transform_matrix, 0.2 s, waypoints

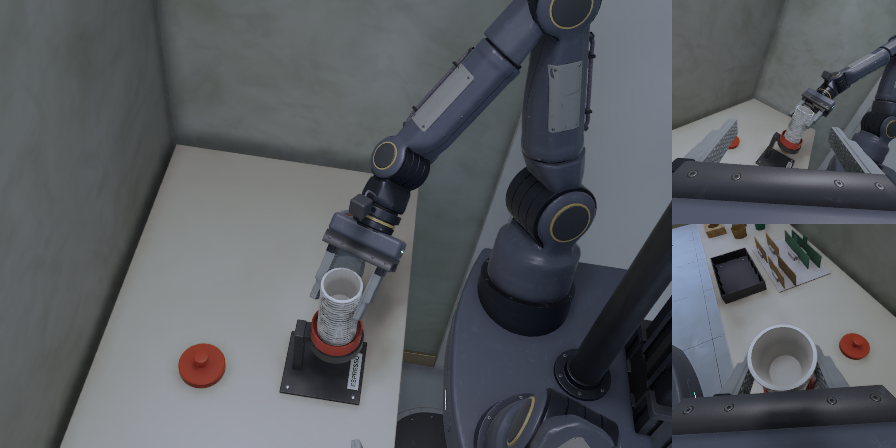R 369 8 1020, 27 72 -64, 94 -35 -1, 61. L 372 299 1115, 30 -95 -7, -91 -30 28, 110. Base. Camera 353 633 1968, 3 -63 -78, -99 -14 7
right matrix: 0.231 0.935 0.269 0.369 0.594 -0.354 0.722 0.008 0.771 -0.007 -0.637 1.020; gripper: 0.061
left matrix: 0.291 -0.910 0.295 0.372 0.021 -0.303 -0.953 0.299 0.956 0.284 -0.069 1.115; gripper: 0.110
base: 0.000 0.000 0.000

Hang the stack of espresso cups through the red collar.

right matrix: 0.228 0.933 0.278 0.369 0.592 -0.359 0.722 0.008 0.773 0.000 -0.634 1.008; gripper: 0.101
left matrix: 0.290 -0.910 0.295 0.372 0.020 -0.302 -0.953 0.298 0.957 0.283 -0.069 1.115
base: 0.000 -0.001 0.000
